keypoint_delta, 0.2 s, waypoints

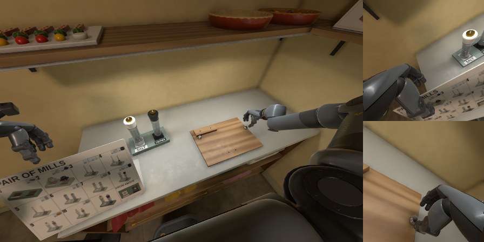R 454 611 555, 0 100 1, -11 -1 99, 38, tips 17 20 124, 26 74 125, 6 74 125, -13 40 67. L -448 347 190, 18 94 -30, 50 -35 -79, 59, tips 17 -9 124, 27 -85 125, 6 -85 125, -16 -85 121. Base. Head -16 47. Camera 684, 0 73 68, 100 0 0

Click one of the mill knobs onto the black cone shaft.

R500500500501499496500499505t500500499i500500500m500500500r500500500 L500500500502498496497502503t500500500i500500500m500500500r500500500 B500500500
